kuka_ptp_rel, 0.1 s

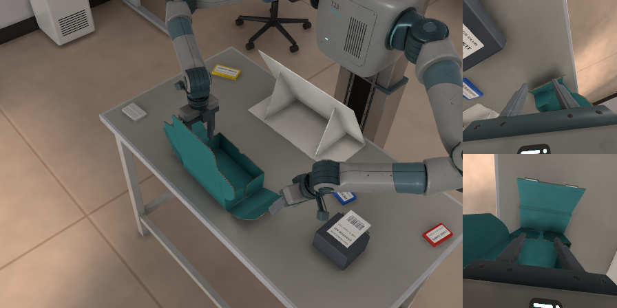R joints 86 34 -103 100 -97 74 -21, 607 -160 86, 3 2 -100, -100 3 -3, 76. L joints 78 54 -89 102 -83 62 -64, 602 232 118, 5 -43 -90, 95 -26 17, 65. Torso joints 766. Base. Camera 1270 761 1285, -44 -50 -75, -76 65 1

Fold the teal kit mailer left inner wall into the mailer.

R: PTP_REL {A1 -0.23, A2 0.39, A3 -0.06, A4 0.07, A5 0.14, A6 -0.93, A7 -0.39}
R: GRIP(73.1)
L: PTP_REL {A1 -0.19, A2 -0.31, A3 -0.94, A4 -1.51, A5 0.81, A6 -1.13, A7 1.90}
SET_torso({t1 1.3})
